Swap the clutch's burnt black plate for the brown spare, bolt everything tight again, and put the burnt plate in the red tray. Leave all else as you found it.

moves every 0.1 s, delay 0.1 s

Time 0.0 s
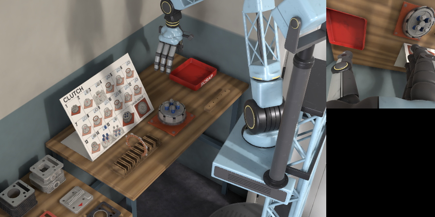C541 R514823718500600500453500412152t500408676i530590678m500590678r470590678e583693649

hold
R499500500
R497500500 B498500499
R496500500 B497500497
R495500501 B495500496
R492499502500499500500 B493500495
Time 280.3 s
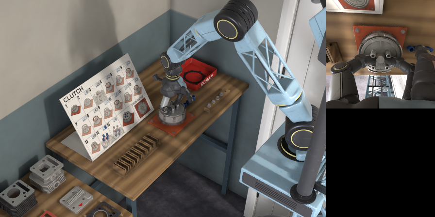C541 R515859671502600503562497578022t500475657i530599675m500521660r470599675e562707605

R500485501500499500500t500496499m500503499
R501483502500496499500t500499500i500512492m500503500r500512492
R505483507500487499500t500501501i500518488r500515491
R510485514500477500500i500519487r500516490
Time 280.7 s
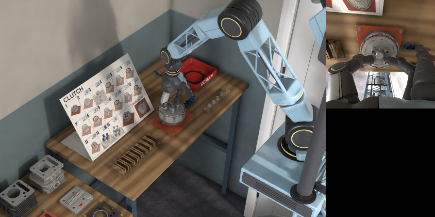C541 R515852672502600503559496581029t500472656i530604672m500524659r470604672e565704603

R515490522500468500500t500501501i500515489r500514489
R517495527500462500500i500509493r500508493
R517501527500459500500i500506495
R516508525500458500500r500509492
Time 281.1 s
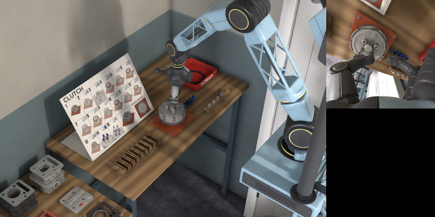C541 R521849680501600504516496599029t500473657i530622659m500525660r470617664e572701610

R515513523500458500500
R513519520500458500500
R511525518500457501500r500505496
R510528515501459501500r500503497
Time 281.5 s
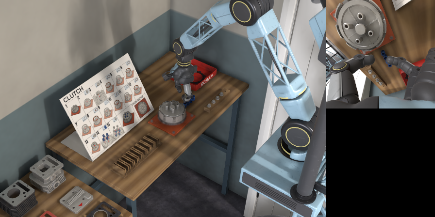C541 R527855689499600503457497590029t500473657i530624657m500525660r470623659e577702622

R508526512501465501500r500502498
R506521508500474500500
R503514505500486500500
R501508503500494500500
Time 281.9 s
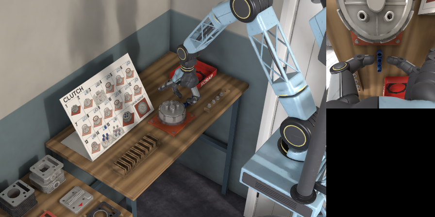C541 R529865694497600502422496562029t500473657i530624657m500525660r470625657e579707634

hold
hold
hold
hold
R501502500t500501500m500499500
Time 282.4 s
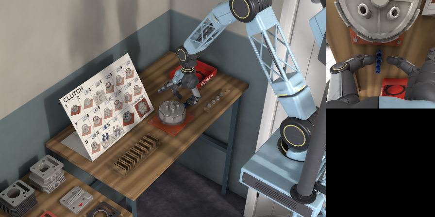C541 R530866694497600502420496560029t500473657i530624657m500525660r470625657e579708636

R501505500m500498500r500499501
R502508500t500504499i500498502m500494498r500495504
R501510500t500501500i500500499m500499500r500499500
R501512500r500501499
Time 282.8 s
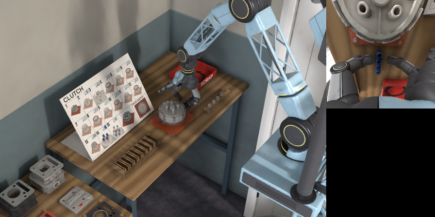C541 R530868694497600502420496560026t500474657i530624658m500523660r470624658e578708637

R500513500t500499501
R500511500i500505496
R500507500i500505496
R500504500
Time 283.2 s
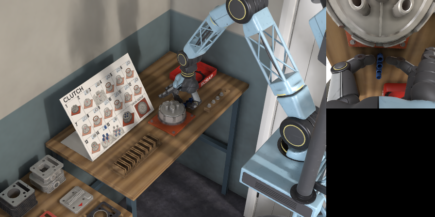C541 R530873694497600502420496560025t500474658i530620661m500523660r470625656e576711639

hold
hold
hold
Rt500502500m500499501
Rt500505500m500496501
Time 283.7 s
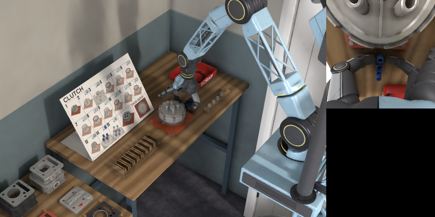C541 R530874694497600502420496560025t500474658i530625657m500523660r470625657e576711640

Rm500495500
Rt500504500m500495500
Rt500504500m500495500
Rm500495500
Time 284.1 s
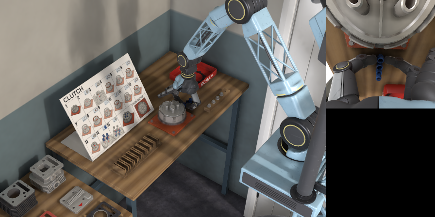C541 R530874694497600502420496560016t500479658i530625657m500518660r470625657e576711640

Rt500499500m500499500
Rt500500499i500499501m500497498r500498502
Rt500502497i500495504m500494496r500493506
Ri500492507
R500499500t500504498i500492506m500493497r500492506
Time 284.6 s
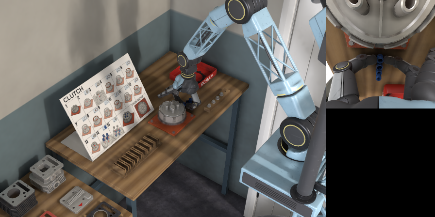C541 R530874694497600502420496560014t500479658i530624658m500516660r470623658e576711640

R500498500i500492506m500494498r500492506
R500495500i500492506r500492506
R500491500i500492505r500492505
R500487500i500492505r500492505
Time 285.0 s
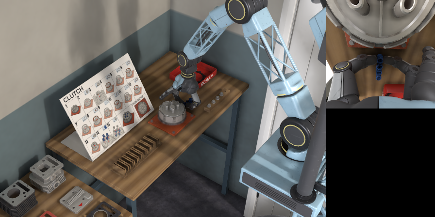C541 R530873694497600502420496560013t500480657i530614666m500516660r470613666e576711639

R500482500i500492505r500492505
R499479499500498500500i500492505r500492505
R497475497500492500500i500492505r500492505
R494472494500486500500i500495503r500493504
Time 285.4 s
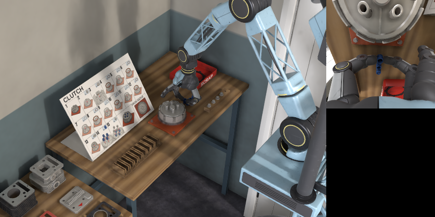C541 R530867694497600502420496560013t500480657i530604672m500516660r470604672e579708636

R491468491500479499500
R488466487500474499500
R482469481500470499500
R477476476499470499500
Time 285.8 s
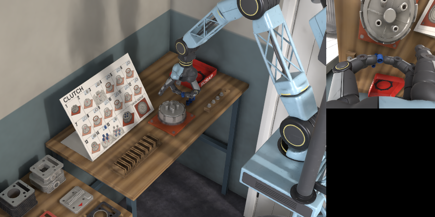C541 R526854690497600502407496536013t500480657i530599675m500516660r470598675e585702631

R474487474499472499500
R475497475500476499500
R481503480500483500500
R488504487499490500500
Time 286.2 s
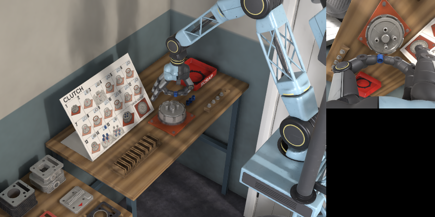C541 R517848681498600500400498497013t500480657i530599675m500516660r470598675e586700628

R495503494499495500500
hold
hold
hold
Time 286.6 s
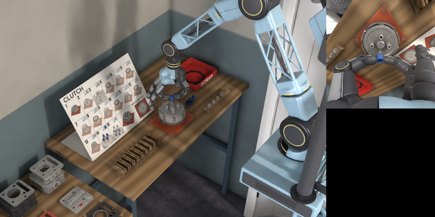C541 R514849677498600499401498487013t500480657i530599675m500516660r470598675e585701629

hold
R500501500
R499503499
R499506499
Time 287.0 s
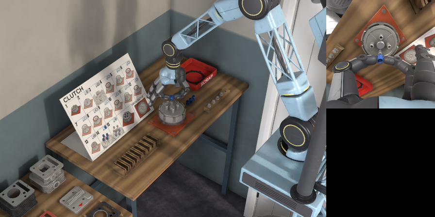C541 R514849677498600499401498487013t500480657i530599675m500516660r470598675e585701629

R500507499
R500508500
R500508500
R500510500
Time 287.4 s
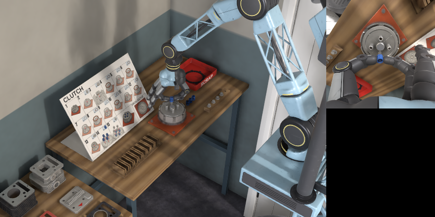C541 R513852677498600499401498487013t500480657i530599675m500516660r470598676e584702630

R501511500
R501510500
R500507500
R500504500
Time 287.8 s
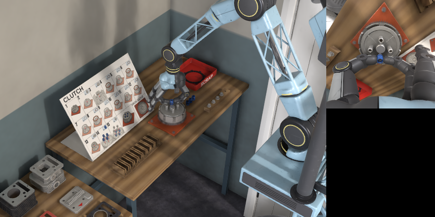C541 R513856677498600499401498487013t500480657i530599675m500516660r470598676e582704632

hold
hold
hold
Rt500502499m500497498
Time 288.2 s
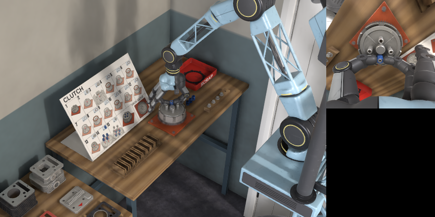C541 R513857677498600499401498487013t500480657i530599675m500516660r470598676e581704632

Rt500500499m500499500
Rt500499500m500501500
Rt500499500
R500498500t500499500m500501500
